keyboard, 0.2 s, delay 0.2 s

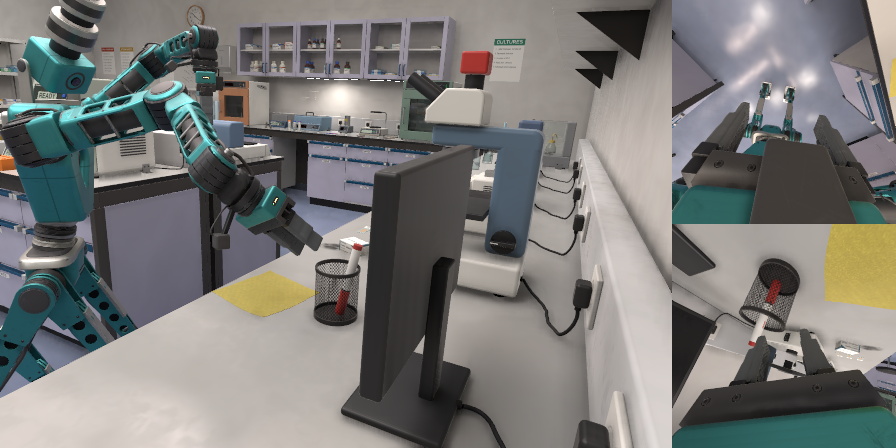R -44 256 768, 72 65 25, -62 43 66, 44. L -354 72 1261, 0 100 0, 31 0 -95, 94. Camera 388, 1 27 96, 100 -5 0

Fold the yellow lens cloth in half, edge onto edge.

R> a11 f5 w9 k9 q9 j4
